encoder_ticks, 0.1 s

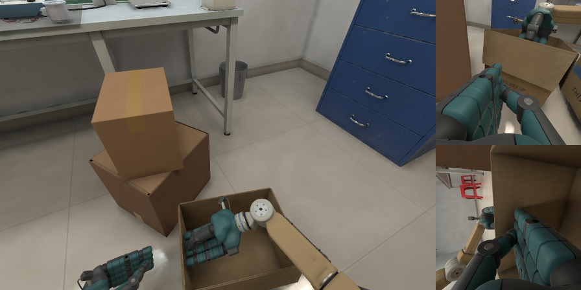R joints 20 15 90 79 -70 92, 511 -63 222, 20 88 -43, -11 -41 -90, 0, tips 0 13 180, 43 24 197, 14 24 197, -14 24 197, -43 24 197. L joints 34 18 49 101 -79 -21, 531 100 159, 14 -96 -23, -97 -19 18, 0, tips 0 -13 179, 43 -24 197, 14 -24 197, -14 -24 197, -43 -24 197. Torso joints 25. Head -26 43. Camera 252 -36 911, 65 -32 -69, -44 -90 0
2273,2214,3073,2943,1255,3090,0,0,13,180,43,24,197,14,24,197,-14,24,197,-43,24,197,2441,2258,2604,3201,1153,1814,0,0,-13,179,43,-24,197,14,-24,197,-14,-24,197,-43,-24,197,25,1754,2538

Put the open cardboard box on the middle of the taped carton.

2275,2213,3072,2941,1255,3091,0,0,42,157,43,-1,190,14,18,196,-14,18,196,-43,14,195,2441,2258,2603,3201,1153,1813,0,0,-40,159,43,-17,196,14,-11,195,-14,-11,195,-43,-17,196,25,1754,2538
